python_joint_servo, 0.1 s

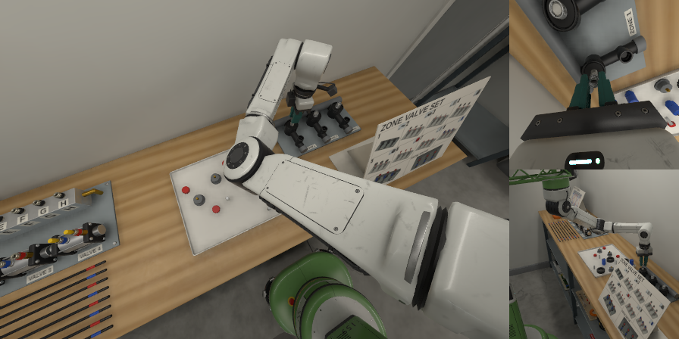R joints -28 52 77 85 -51 -96 -120, 797 -166 105, 1 0 -100, -94 34 0, 18. Torso joints 594. Base. Head -28 68. Camera 493 168 629, 33 -18 -93, -47 -88 0
arm.servo_j([-0.491, 0.915, 1.352, 1.477, -0.889, -1.681, -2.098])
arm.gripper.move(0.018)
torso.move(0.594)
base.move(0.000, 0.000, 0.000)
head.move(-0.490, 1.187)

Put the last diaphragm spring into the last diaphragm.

arm.servo_j([-0.491, 0.912, 1.354, 1.472, -0.886, -1.677, -2.095])
arm.gripper.move(0.000)
head.move(-0.490, 1.185)
